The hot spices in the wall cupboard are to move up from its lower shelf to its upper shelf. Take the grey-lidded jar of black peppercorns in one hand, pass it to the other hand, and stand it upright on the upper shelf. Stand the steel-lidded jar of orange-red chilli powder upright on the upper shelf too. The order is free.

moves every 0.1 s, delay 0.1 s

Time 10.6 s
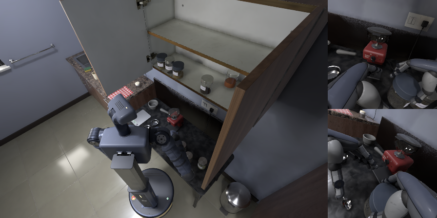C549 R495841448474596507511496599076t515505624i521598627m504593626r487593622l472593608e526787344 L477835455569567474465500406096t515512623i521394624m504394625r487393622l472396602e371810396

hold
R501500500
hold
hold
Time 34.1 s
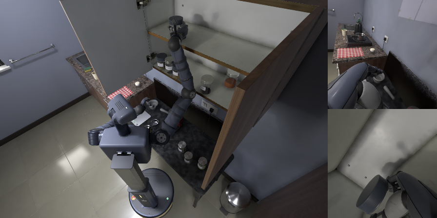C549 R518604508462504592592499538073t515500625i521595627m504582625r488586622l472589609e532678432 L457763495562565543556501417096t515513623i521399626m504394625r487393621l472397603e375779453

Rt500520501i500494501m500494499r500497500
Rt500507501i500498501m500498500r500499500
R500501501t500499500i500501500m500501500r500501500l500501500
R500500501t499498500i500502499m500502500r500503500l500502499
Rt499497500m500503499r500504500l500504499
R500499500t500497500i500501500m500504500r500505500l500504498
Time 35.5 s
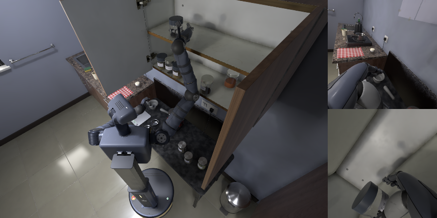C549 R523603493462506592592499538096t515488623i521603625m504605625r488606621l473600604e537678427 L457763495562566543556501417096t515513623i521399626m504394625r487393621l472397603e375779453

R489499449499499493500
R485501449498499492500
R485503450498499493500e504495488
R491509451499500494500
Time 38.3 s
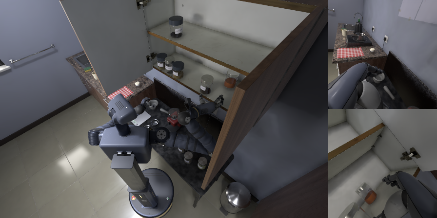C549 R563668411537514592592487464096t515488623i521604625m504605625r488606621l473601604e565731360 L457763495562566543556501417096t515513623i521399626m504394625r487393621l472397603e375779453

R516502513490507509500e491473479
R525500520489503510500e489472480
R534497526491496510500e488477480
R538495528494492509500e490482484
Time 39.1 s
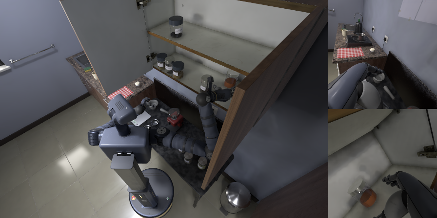C549 R586666430527537589596500471096t515488623i521604625m504605625r488606621l473602604e559715349 L457763495562565543556501417096t515513623i521399626m504394625r487393621l472397603e375779453

R520500526507497498500
R518500523507499497500
R515501519507500497500
R510501514506500498500
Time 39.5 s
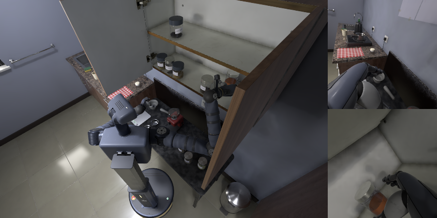C549 R595666441525527593597500474096t515488623i521604625m504605625r488606621l473602604e562718354 L457763495562566543556501417096t515513623i521399626m504394625r487393621l472397603e375779453

hold
hold
hold
hold
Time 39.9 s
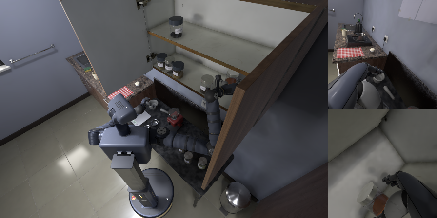C549 R597666443525523594597500475096t515488623i521604625m504605625r488606621l472602603e563719355 L457763495562566543556501417096t515513623i521399626m504394625r487393621l472397603e375779453

R500500500
hold
hold
hold
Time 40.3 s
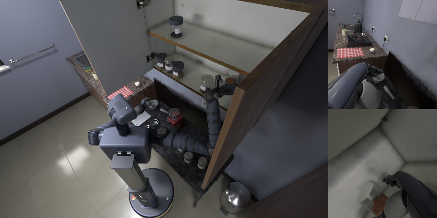C549 R597666443525523594597500474096t515488623i521604625m504605625r488606621l472602603e563719355 L457763495562565543556501417096t515513623i521399626m504394625r487393621l472397603e375779453

hold
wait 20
R506500507
R512501515499501499500
R515502521
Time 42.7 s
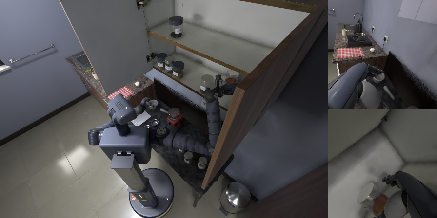C549 R598666444525523594597500474096t515488623i521604625m504605625r488606621l472602603e563719356 L457763495562565543556501417096t515513623i521399626m504394625r487393621l472397603e375779453

R515503523499500500500e507502523
R511504520498499501500e506501522
R506503515498499500500
R503502512499499500500
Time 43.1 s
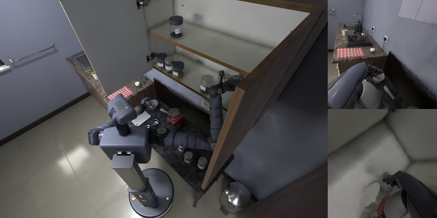C549 R604668454525526593597499475096t515488623i521604625m504605625r488606621l472602603e566719364 L457763495562566543556501417096t515513623i521399626m504394625r487393621l472397603e375779453

R502502511499498500500
R502503511
R502503511
R501502507499500501500
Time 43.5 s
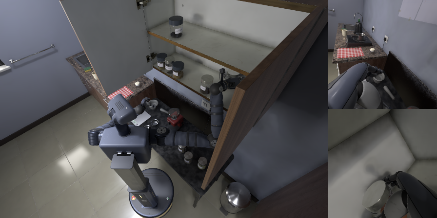C549 R606669459523528593597498477096t515488623i521604625m504605625r488606621l472602603e567719369 L457763495562565543556501417096t515513623i521399626m504394625r487393621l472397603e375779453

hold
hold
hold
R500500500
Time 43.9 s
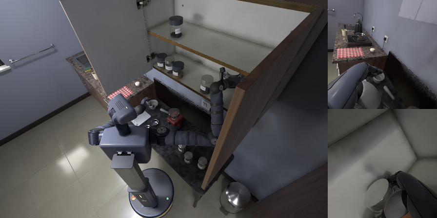C549 R606670461522529593597499477096t515488623i521604625m504605625r488606621l472602603e567719371 L457763495562566543556501417096t515513623i521399626m504394625r487393621l472397603e375779453

hold
Rt500510501i500496500m500494500r500494500l500496502
Ri500496500
Rt500509501i500497500m500494500r500494500l500495502
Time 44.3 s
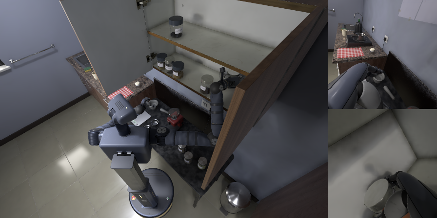C549 R606670461522529593597499477096t515491623i521602625m504604625r488604621l473601604e567719371 L457763495562566543556501417096t515513623i521399626m504394625r487393621l472397603e375779453

R499499499t500507500i500506498m500494500r500494500l500495502
Rt500507500i500507498m500494500r500494500l499495502
Rt500507500m500494500r500494500l499494502
Rt500502501m500494501r500494500l499495501
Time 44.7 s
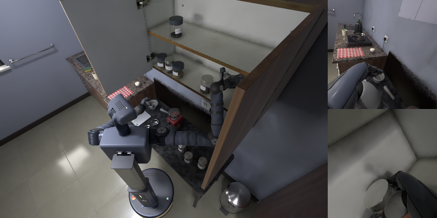C549 R606670460522529593597499477080t515502624i521600626m504595625r488596621l473591609e567719371 L457763495562565543556501417096t515513623i521399626m504394625r487393621l472397603e375779453

Rm499494500r500494500l499498500
Rm499495500r500494500l499505499
Rt500499500m500499500r500494500
Rt500512500i500495501m500499500r500503500l499508497
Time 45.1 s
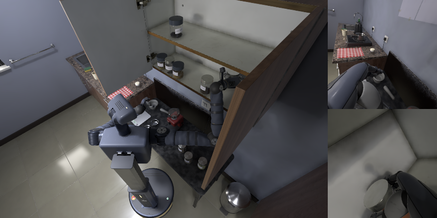C549 R606670460522529593597499477079t515502625i521603625m504589625r488589621l473585610e567719371 L457763495562566543556501417096t515513623i521399626m504394625r487393621l472397603e375779453

Rt501524499i500489503m500496500r500505500
Rt501531497i500486503m500493499r500504500
Rm500490499r500499500
Rt501528497i500490502m500488499r500495500l500502499
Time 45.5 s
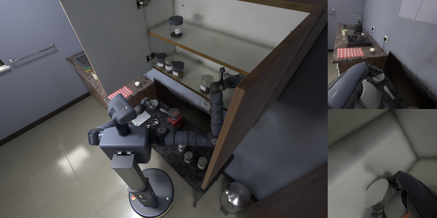C549 R606670461522529593597499477072t515506625i521596627m504590625r488592621l473589609e567719371 L456763495562565543556501417096t515513623i521399626m504394625r487393621l472397603e375779453

Rm501487499
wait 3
R499499500
hold
hold
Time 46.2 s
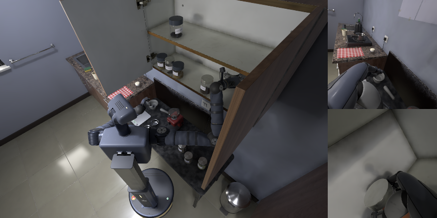C549 R606670461522529593597499477072t515506625i521596627m504590625r488590621l474588609e567719371 L457763495562566543556501417096t515513623i521399626m504394625r487393621l472397603e375779453

hold
R496492496501500498500
R492486492502500497500
R486488486503500496500
R481495481504501494500
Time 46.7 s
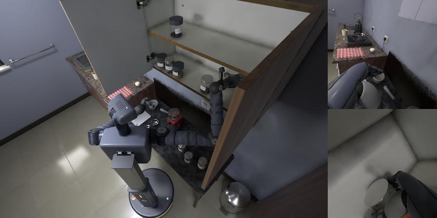C549 R605667459523527594597497477071t515506625i521596627m504590625r488590621l474588609e567719371 L457763495562566543556501417096t515513623i521399626m504394625r487393621l472397603e375779453

R478500476505501493500
R475501472505500493500
R471498467503500496500e489506467
R468492463
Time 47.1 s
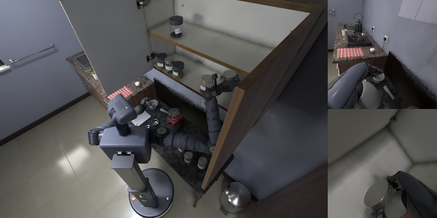C549 R596666450526518595596489475071t515506625i521596627m504590625r488590621l474588609e563719355 L457763495562566543556501417096t515513623i521399626m504394625r487393621l472397603e375779453

R468487461499498503500
R467485460498496505500
R465490460498494504500
R464496461499492502500
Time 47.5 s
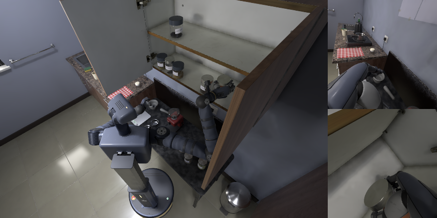C549 R582662433524518595597492477071t515506625i521595627m504590625r488590621l474588609e559719346 L457763495562566543556501417096t515513623i521399626m504394625r487393621l472397603e375779453

R462503463500489500500e492519484
R461509467500487499500e494525488
R460514476501484499500
R460519486501482499500
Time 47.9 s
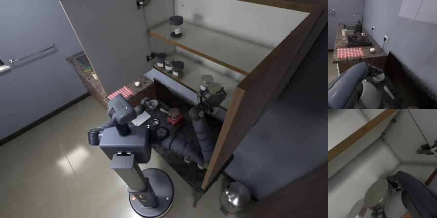C549 R565663418510519598599493492071t515506625i521595627m504590625r488590621l474588609e555727339 L457763495562566543556501417096t515513623i521399626m504394625r487393621l472397603e375779453

R462522498500481499500
R466523506499481499500
R471519512499481499500
R475514515499480499500
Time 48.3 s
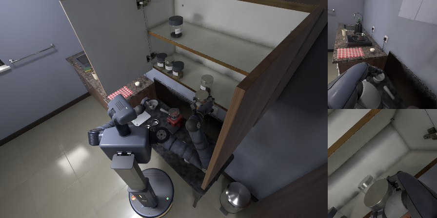C549 R548673416483518597598492518071t515506625i521595627m504590625r488590621l474588609e554740339 L457763495562566543556501417096t515513623i521399626m504394625r487393621l472397603e375779453

R479507516499480500500
R482502517499481500500t502529496i499492501m500488499l499502499
R484497518499482500500
R486494519499482500500
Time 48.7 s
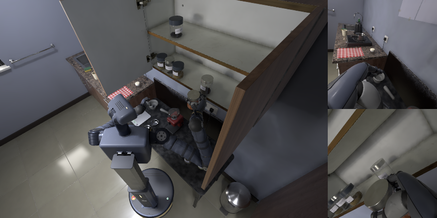C549 R537677423456519588588492546072t515506625i521596627m504589625r488590621l474588609e556745345 L457763495562566543556501417096t515513623i521399626m504394625r487393621l472397603e375779453

R488491520499482500500i500493501m501490499r500500501
R489488520500482501500
R490485521499482501500
R489480523499482500500r500498500
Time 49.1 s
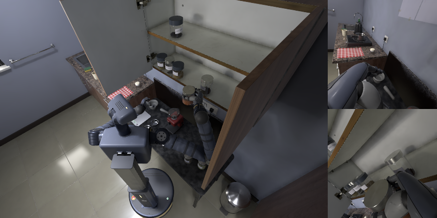C549 R531674431433519572572493569072t514505625i520595627m504588625r488590622l474587610e561741353 L457763495562565543556501417096t515513623i521399626m504394625r487393621l472397603e375779453

R487472525499484499500
R485464526498487500500
R483456523498494500500
R484452519498501499500e501456572
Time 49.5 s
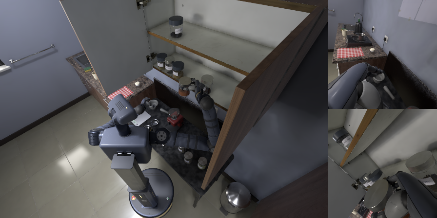C549 R525662441418521553553495584072t514505624i520595627m504588625r488589622l474587610e567729371 L457763495562565543556502417096t515513623i521399626m504394625r487393621l472397603e375779453

R486449513498509499500e491449568
R486446507499515500500
R487445504499518500500t504531497m500490499
R489446504499520500500e471438524
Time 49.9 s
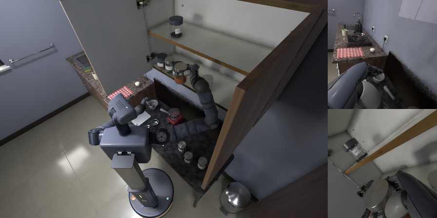C549 R520641448424524560561497579072t514505624i520595627m504588625r488589622l474587610e564707400 L457764495562566543556501417096t515513623i521399626m504394625r487393621l472397603e375779453

R492446505499520500500e469441507
R496446506500520500500
R499448508500520500500
R500449510499520500500
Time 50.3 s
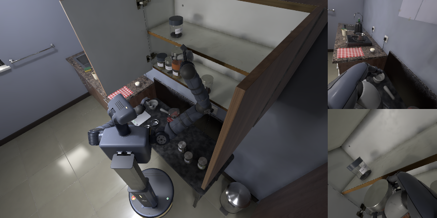C549 R517617452443526578581499559072t515505625i520595627m504588625r488589622l473587610e550681407 L457763495562565543556501417096t515513623i521399626m504394625r487393621l472397603e375779453

R501450511500520500500
R501453511500518500500
R500463510500514500500
R500475508501511500500
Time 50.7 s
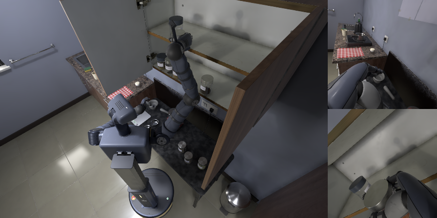C549 R518596458466529590594499535072t515505625i520595627m504588625r488589622l473587610e530661405 L457763495562565543556501417096t515513623i521399626m504394625r487393621l472397603e375779453

R502487504
hold
R503499499501501500500
hold
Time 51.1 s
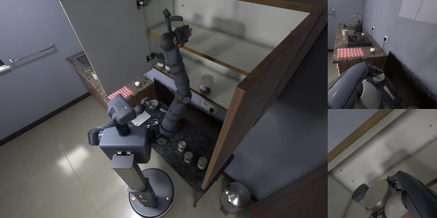C549 R518590460475529593596499526072t515505625i520595627m504588625r488589622l473588610e522655404 L456763495562565543556501417096t515513623i521399626m504394625r487393621l472397603e375779453

R501499500
R507499508
R516500517
R525501525
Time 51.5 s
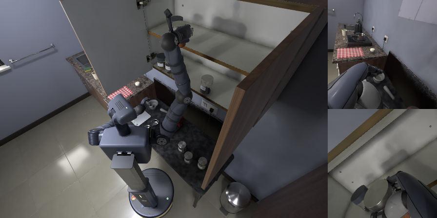C549 R520590461476528593597499526072t515505625i520595627m504588625r488589622l473588610e522656405 L457763495562565543556501417096t515513623i521399626m504394625r487393621l472397603e375779453

R532501530
R534501531
R531502529
R523506523
